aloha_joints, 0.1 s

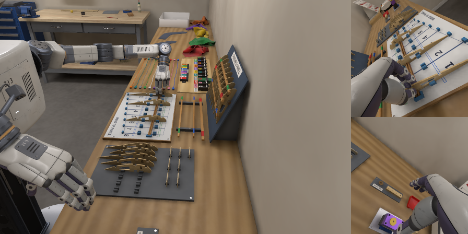R joints 79 88 -50 120 -96 84 -148, 450 -396 263, 0 -1 -100, 100 0 0, 96, tips 15 -12 123, 21 106 124, 4 106 125, -13 107 122, -28 104 102. L joints 63 60 -56 48 114 -100 -102, 521 498 35, -2 -9 -100, -1 100 -9, 1, tips 14 -38 124, 24 -54 126, 6 -54 125, -10 -43 56, -22 -42 51. Torso joints 667. Base. Camera 691 -707 646, -6 84 -54, 100 7 1
[1.091, 1.054, -0.977, 0.839, 1.994, -1.742, -1.778, 0.01, 0.014, -0.038, 0.124, 0.024, -0.054, 0.126, 0.006, -0.054, 0.125, -0.010, -0.043, 0.056, -0.022, -0.042, 0.051, 1.386, 1.528, -0.876, 2.102, -1.674, 1.471, -2.578, 1.00, 0.015, -0.012, 0.123, 0.021, 0.106, 0.124, 0.004, 0.106, 0.125, -0.013, 0.107, 0.122, -0.028, 0.104, 0.102, 0.667, 0.000, 0.000, 0.000]

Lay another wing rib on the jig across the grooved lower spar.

[1.092, 1.053, -0.977, 0.838, 1.994, -1.742, -1.778, 0.09, 0.014, -0.034, 0.124, 0.024, -0.060, 0.127, 0.006, -0.058, 0.125, -0.010, -0.043, 0.056, -0.022, -0.042, 0.051, 1.386, 1.528, -0.876, 2.102, -1.674, 1.471, -2.578, 1.00, 0.015, -0.012, 0.123, 0.021, 0.106, 0.124, 0.004, 0.106, 0.125, -0.013, 0.107, 0.122, -0.028, 0.104, 0.102, 0.667, 0.000, 0.000, 0.000]
